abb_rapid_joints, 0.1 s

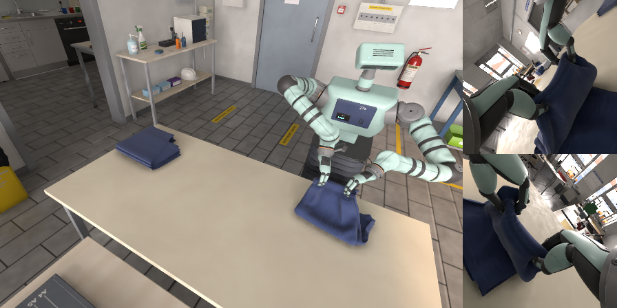R joints 115 43 -105 101 -131 59 -112, 555 -21 137, 0 0 -100, 97 24 0, 2, tips 13 38 101, 16 53 105, 4 52 105. L joints 56 52 -45 116 49 -65 63, 562 91 137, 34 -19 -92, -81 45 -39, 3, tips 14 -36 103, 18 -52 105, 4 -51 105. Torso joints 210. Base. Camera 1396 -12 811, -71 -38 -60, -50 86 5
T_ROB_R: MoveAbsJ [114.7,42.6,-105.2,101.1,-131.1,59.3,-111.9], vmax, fine, tool0;
T_ROB_R: g_MoveTo 2.1;
T_ROB_R: Set_thumb [12.8,37.8,101.3];
T_ROB_R: Set_index [16.4,52.8,105.1];
T_ROB_R: Set_middle [4.1,52.1,105.2];
T_ROB_L: MoveAbsJ [55.7,51.7,-44.8,116.0,49.1,-65.1,63.3], vmax, fine, tool0;
T_ROB_L: g_MoveTo 2.8;
T_ROB_L: Set_thumb [14.0,-35.9,102.5];
T_ROB_L: Set_index [18.1,-51.7,105.2];
T_ROB_L: Set_middle [4.2,-50.8,104.8];
Set_torso [209.8];
Set_base [0.0,0.0,0.0];

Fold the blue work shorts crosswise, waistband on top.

T_ROB_R: MoveAbsJ [113.4,41.6,-106.1,103.3,-135.6,60.5,-107.0], vmax, fine, tool0;
T_ROB_R: g_MoveTo 0.0;
T_ROB_R: Set_thumb [17.7,64.5,84.0];
T_ROB_R: Set_index [17.0,28.7,93.8];
T_ROB_R: Set_middle [4.2,38.3,98.7];
T_ROB_L: MoveAbsJ [47.6,51.3,-43.3,119.5,37.0,-58.6,63.3], vmax, fine, tool0;
T_ROB_L: g_MoveTo 0.0;
T_ROB_L: Set_thumb [17.7,-66.4,83.4];
T_ROB_L: Set_index [16.2,-26.6,92.9];
T_ROB_L: Set_middle [4.2,-38.1,98.6];
Set_base [0.1,-0.1,0.0];
